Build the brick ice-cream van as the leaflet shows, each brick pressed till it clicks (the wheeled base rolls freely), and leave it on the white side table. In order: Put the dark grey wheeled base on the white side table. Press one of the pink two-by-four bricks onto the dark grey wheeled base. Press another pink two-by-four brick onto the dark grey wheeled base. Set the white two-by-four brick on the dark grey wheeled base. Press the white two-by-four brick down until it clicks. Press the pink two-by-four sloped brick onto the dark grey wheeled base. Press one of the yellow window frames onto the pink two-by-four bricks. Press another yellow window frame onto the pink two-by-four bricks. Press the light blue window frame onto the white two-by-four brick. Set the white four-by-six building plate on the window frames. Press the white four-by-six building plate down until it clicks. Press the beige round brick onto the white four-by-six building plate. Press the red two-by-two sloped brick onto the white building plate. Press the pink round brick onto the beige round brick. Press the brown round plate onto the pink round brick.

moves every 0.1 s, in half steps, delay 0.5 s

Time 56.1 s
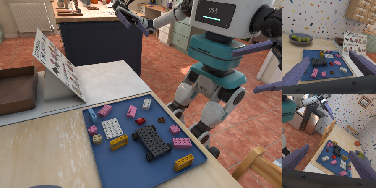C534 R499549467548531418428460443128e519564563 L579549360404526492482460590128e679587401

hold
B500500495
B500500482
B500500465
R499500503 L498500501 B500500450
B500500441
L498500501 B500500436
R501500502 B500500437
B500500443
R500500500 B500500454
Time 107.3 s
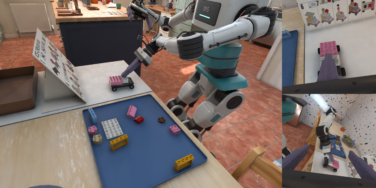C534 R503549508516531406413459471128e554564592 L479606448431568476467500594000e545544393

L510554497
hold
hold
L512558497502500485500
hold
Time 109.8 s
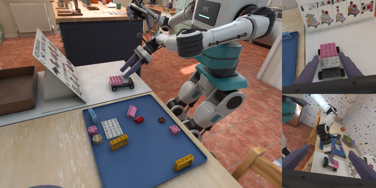C534 R502549508517531407413460471128e554564592 L479603448431569477468500595075e545541393

L500520500
L500516500
L500510500
L501506502
L501504502
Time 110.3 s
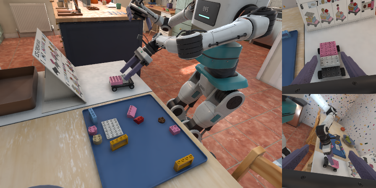C534 R502549508517531407413460471128e554564592 L480605448431568476468500595075e545542393

hold
hold
L500502500498500501460
L500502500498500501460
L500500500500500500460
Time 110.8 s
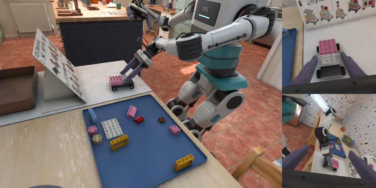C534 R502549508517531407413460471128e554564592 L480609448431569477468500595075e545544394

L500500500502500499460
L500500500500500500490
L500500500500500500490
L500500500500500500490
L500496500
L500494500
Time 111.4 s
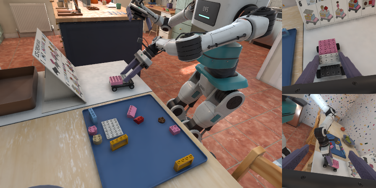C534 R502549508517531407413460471128e554564592 L480609448431568476468500595063e545545394

L500494500
hold
hold
hold
L499500498
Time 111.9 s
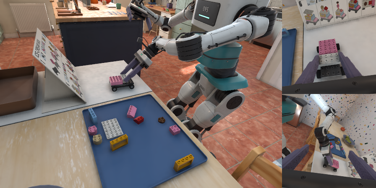C534 R502549508517531407413460471128e554564592 L480609448431568476468500595063e545544394

L499502498
L499504498
L502504499
hold
L500502500
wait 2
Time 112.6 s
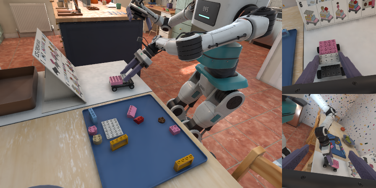C534 R502549508517531407413460471128e554564592 L479608448431568476468500595063e545544394

hold
L501502502502500499500
L500504500
L500508500
L502514499499500498500
L504522500500500496500
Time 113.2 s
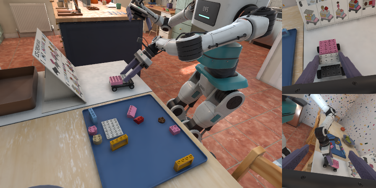C534 R502549508517531407413460471128e554564592 L479609448431568476467500595063e545544394

L508532498500500493500
L511542498500500488500
L508540498
L510540497
hold
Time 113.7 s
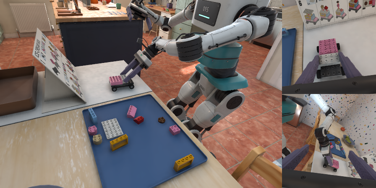C534 R502549508516531407413460471128e554564592 L479610448431568476468500595063e545545394

hold
hold
hold
L503524498501500495500
L502510499501500497500
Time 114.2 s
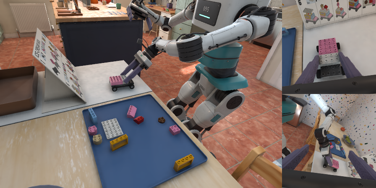C534 R502549508516531406413460471128e554564592 L480610448431568476468501595063e545546394

L500506500
L498502501502500499510
L500502500502500499509
hold
hold
L500502500500500500500
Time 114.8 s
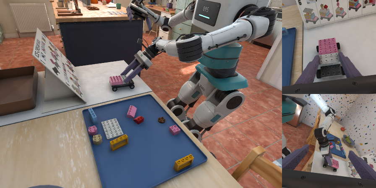C534 R502549508516531406413460471128e554564592 L480610448431568476468501595063e545546394

hold
L498496501e497488499
L498478501
L502458499
L503442486500502500500
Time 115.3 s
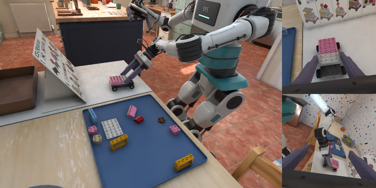C534 R502549508517531407413460471128e554564592 L480611448431569476468500595072e545546394

L506438471500506500500
L510460443500512500500
L517490415500518500503
L519508403500522500500
L520516404500524500500e583480392
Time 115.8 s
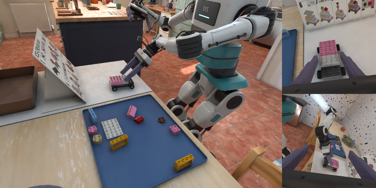C534 R502549508517531407413460471128e554564592 L480606448431569476468500595072e545542393

L521518406500526500500
L521518406500526500500
L521520406500526500500
L522520408502526499500
L519518412502522499500e593480456
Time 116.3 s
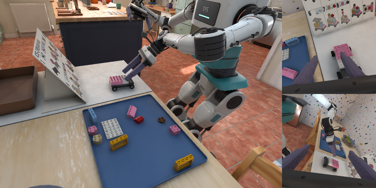C534 R502549508517531406413460471128e554564592 L484598430428568486481500598075e556535370

L517516420500518500500e573478470
L513512436500512500500
L511508456500508500500
L505504476
hold
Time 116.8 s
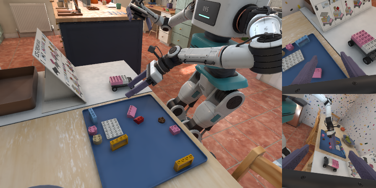C534 R502549508517531406413460471128e554564592 L490603404427568505506500600075e585531347

L500502500
hold
hold
hold
L500516500
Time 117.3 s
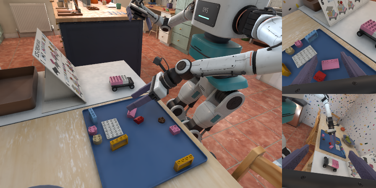C534 R502549508517531407413460471128e553564592 L493606389428568513518500598075e599528343

L500530500
L497538499
L498540501
L500536500
L500524500
L502514499
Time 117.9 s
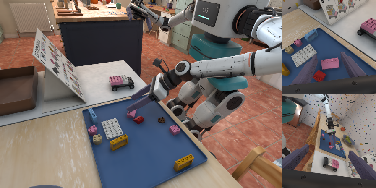C534 R502549508517531407413460471128e553564592 L493607389428568513517500599075e598529343

L500506500
hold
L500500500e506506499
L502500499500500500460
L502500499500500500460
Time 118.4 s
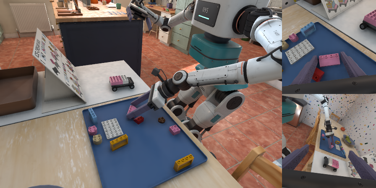C534 R502549508517531407413460471128e553564592 L493617389428568513517500599075e596534344

L498500501500500500460
hold
hold
L500500500500500500490
L500498500500500500490
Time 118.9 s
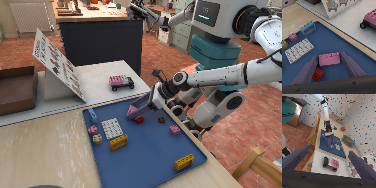C534 R502549508517531407413460471128e553564592 L493618389428568513517500599075e597535344

L500498500500500500490
hold
hold
hold
hold
L501480502500498500500
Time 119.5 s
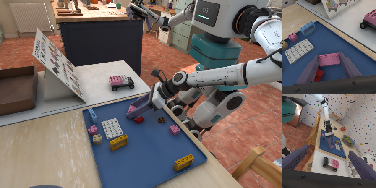C534 R502549508517531407413460471128e553564592 L493618389428568513517500599063e596535344

L500460512500496500500
L496452540500492500500
L493454567500486500500e457500514
L491462587500480500500e428508527
L492468596500478500500e410516540
L491474598500476500500e399520553
L491478598500476500500e391522575
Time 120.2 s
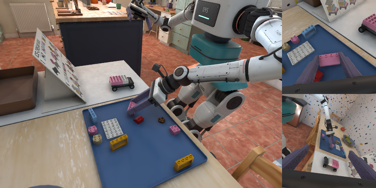C534 R502549508517531407413460471128e553564592 L493612391428568511515500599063e597534344

L494480599498474501500e392522588
L494482599498474501500e399522600
L492486600500476500500e411522612
L493494597500478500500e424518618
L496512586500482500500e440506610
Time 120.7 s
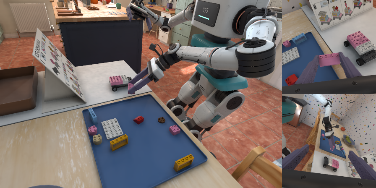C534 R502549508517531407413460471128e553565592 L491602416427569497495499600063e577536352

L498530571500488500500e457496596
L499540540500494500500e475488559
L498538513
L500524500
hold
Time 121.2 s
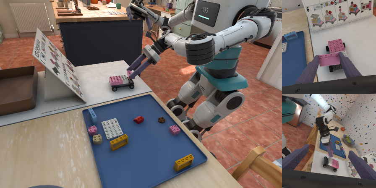C534 R502550508517532407413460471128e553564592 L488599444430568480472500596063e550542381

hold
hold
L495504499
L491510496500498500500
L495510499
